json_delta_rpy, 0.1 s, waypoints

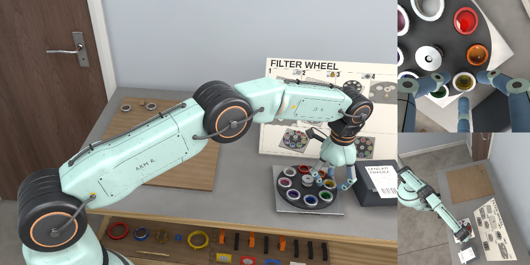R 278 -628 47, 0 0 -100, 25 -97 0, 44, tips 0 -30 146, 26 15 146, -26 15 146. Base. Camera -483 -313 829, 78 5 -63, 5 -100 -2

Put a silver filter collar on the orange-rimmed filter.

{"arm": {"position": {"x": 9.5, "y": 10.5, "z": 22.2}, "rotation": {"roll": 0.0, "pitch": 0.1, "yaw": 0.4}, "thumb": {"thumb_x": 0.0, "thumb_y": -0.1, "thumb_z": 0.0}, "index": {"index_x": -0.2, "index_y": -0.1, "index_z": -0.1}, "middle": {"middle_x": 0.3, "middle_y": -0.6, "middle_z": -0.1}}, "base": {"forward": -0.8, "left": 0.1, "turn_left": 0.0}}
